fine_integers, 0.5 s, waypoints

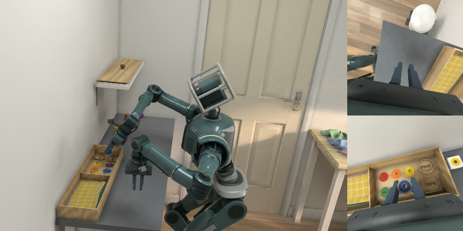R 554 -3 892, 57 -5 -82, -8 -100 0, 31. L 369 366 914, 0 1 -100, 100 1 0, 17. Base. Camera 314 1636 1752, -5 -93 -36, -100 2 9
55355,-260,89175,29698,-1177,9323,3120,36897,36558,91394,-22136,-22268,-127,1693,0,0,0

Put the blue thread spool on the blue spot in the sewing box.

55487,4077,86308,29704,-1164,9364,4,36903,36570,91379,-22138,-22271,-118,1693,0,0,0
